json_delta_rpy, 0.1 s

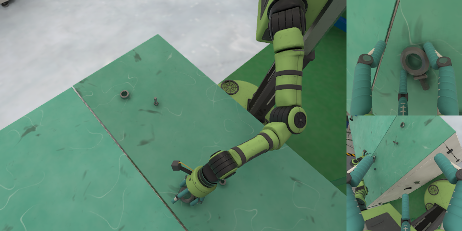R 358 -58 353, 43 71 -56, 70 -66 -29, 102. L 290 758 26, 39 35 -85, 26 -93 -26, 70. Camera 301 863 828, 10 -45 -89, -98 -22 0

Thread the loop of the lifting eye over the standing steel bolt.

{"left": {"position": {"x": 12.3, "y": -11.6, "z": 7.1}, "rotation": {"roll": 0.0, "pitch": 0.1, "yaw": -0.4}, "grip": 0.61}}
